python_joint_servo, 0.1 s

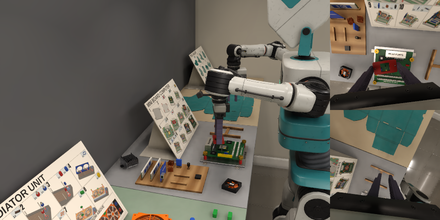R joints 98 71 -88 122 -83 97 128, 370 -310 168, 0 0 -100, -97 -23 0, 26. L joints 103 17 -106 105 99 -78 -81, 385 37 102, -1 5 -100, 23 -97 -5, 85. Torso joints 399. Base. Camera 193 1304 722, 31 -88 -36, -95 -32 -3
right.servo_j([1.705, 1.246, -1.536, 2.126, -1.448, 1.686, 2.228])
right.gripper.move(0.026)
left.servo_j([1.794, 0.295, -1.854, 1.838, 1.733, -1.356, -1.414])
left.gripper.move(0.085)
torso.move(0.399)
base.move(0.000, 0.000, 0.000)

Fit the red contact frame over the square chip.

right.servo_j([1.703, 1.247, -1.538, 2.126, -1.450, 1.683, 2.227])
left.servo_j([1.763, 0.246, -1.831, 1.843, 1.701, -1.328, -1.550])
left.gripper.move(0.075)
torso.move(0.400)
